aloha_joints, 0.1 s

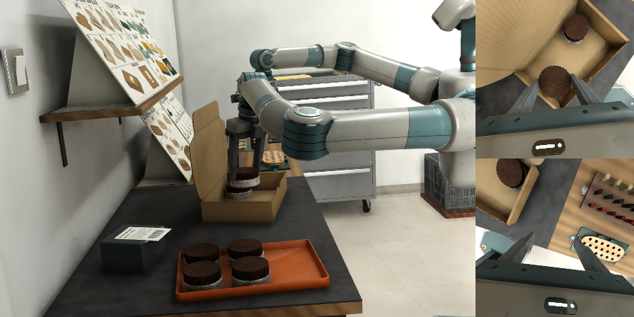R joints 113 39 -105 82 107 -92 16, 677 -283 168, -1 0 -100, 42 -91 0, 100. L joints 93 30 -77 95 87 -89 25, 681 100 132, 20 -17 -96, -63 -78 1, 78. Torso joints 523. Base. Camera 333 1547 519, 24 -94 -23, -97 -23 -8
[1.617, 0.527, -1.351, 1.650, 1.517, -1.559, 0.440, 0.61, 1.966, 0.674, -1.827, 1.432, 1.875, -1.612, 0.286, 0.78, 0.523, 0.000, 0.000, 0.000]

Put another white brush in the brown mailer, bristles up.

[1.604, 0.379, -1.363, 1.426, 1.478, -1.525, 0.323, 0.53, 1.952, 0.679, -1.831, 1.444, 1.867, -1.596, 0.292, 0.78, 0.534, 0.000, 0.000, 0.000]
